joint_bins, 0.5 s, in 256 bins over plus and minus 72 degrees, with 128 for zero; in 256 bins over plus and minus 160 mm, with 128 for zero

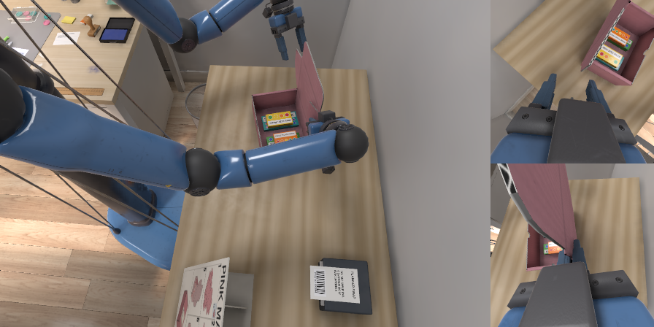R joints -8 33 67 47 -98 -83, 595 20 902, -12 71 -69, 99 15 -1, 7. L joints 26 20 91 37 -105 -77, 563 307 892, 28 -51 -81, -89 -46 -2, 60. Torso joints 659. Base. Camera 430 -447 1591, -4 45 -89, 100 -1 -5

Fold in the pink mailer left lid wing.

128 128 128 128 128 128 1 130 146 96 146 129 90 162 128 128 128 128
